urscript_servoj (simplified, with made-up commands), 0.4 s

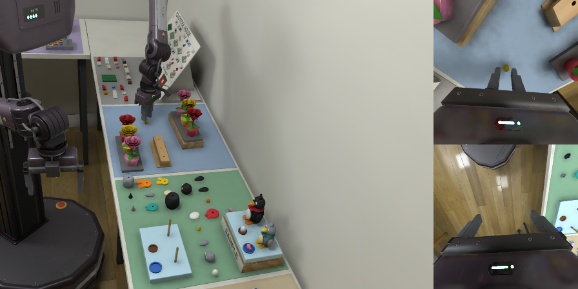R joints -10 2 -2 117 5 -107 42, 389 -223 174, 0 0 -100, 71 71 0, 110. L joints 64 79 -126 109 -31 -21 -70, 234 377 38, -1 0 -100, 1 -100 0, 23. Torso joints 877. Base. Camera 1048 -773 975, -32 74 -59, 85 49 16
right: servoj([-0.1747, 0.0298, -0.0321, 2.0426, 0.0893, -1.8688, 0.7368])
right: rq_move(0)
left: servoj([1.1103, 1.3839, -2.1931, 1.9053, -0.5376, -0.3735, -1.2222])
left: rq_move(201)
set_torso([0.877])
set_base([0.000, 0.000, 0.0000])

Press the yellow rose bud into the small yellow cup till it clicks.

right: servoj([-0.1748, 0.0298, -0.0319, 2.0441, 0.0893, -1.8700, 0.7366])
left: servoj([1.0454, 1.3615, -2.1472, 1.8768, -0.5170, -0.3733, -1.2273])
set_base([0.000, 0.000, -0.0001])
